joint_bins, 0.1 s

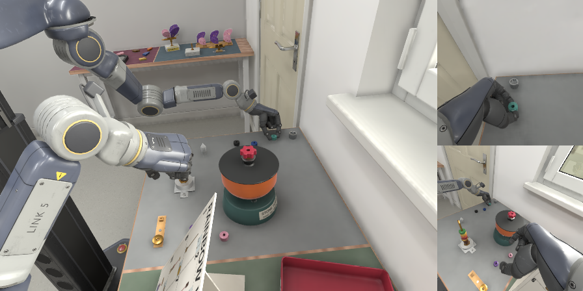R joints 50 50 -59 123 68 -91 30, 386 -79 243, -19 32 -93, 86 50 0, 29, tips 15 16 124, 15 77 125, 7 44 74, -10 40 66, -21 39 59. L joints 57 39 -51 62 46 -45 21, 618 383 16, 25 -43 -87, -86 -50 0, 9, tips 15 -28 125, 15 -62 126, 6 -44 71, -10 -40 62, -21 -39 56. Torso joints 549. Base. Camera 562 -464 585, -15 80 -58, 99 13 -8

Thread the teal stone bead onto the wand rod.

128 128 128 128 128 128 128 77 128 128 128 128 128 128 128 128 128 128 128 128 128 128 128 132 128 127 138 128 119 129 0 128 128 128 128 128 128 128 128 127 128 128 128 128 128 128 128 128 128 128
